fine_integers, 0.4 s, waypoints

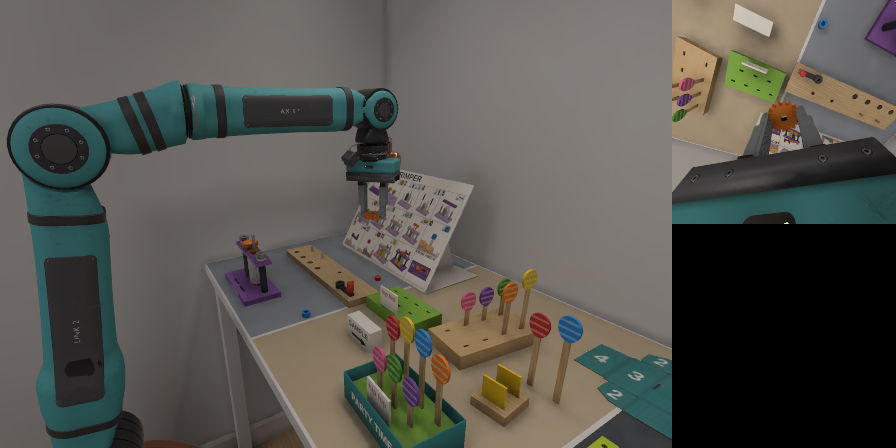R 633 -226 1037, 0 0 -100, -27 96 0, 34. Base. Camera -48 -721 1281, 71 63 -31, 66 -75 -4
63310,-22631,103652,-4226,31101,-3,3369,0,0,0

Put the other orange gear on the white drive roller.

55885,-8009,103745,-12367,28878,-23,2681,-1,1,0
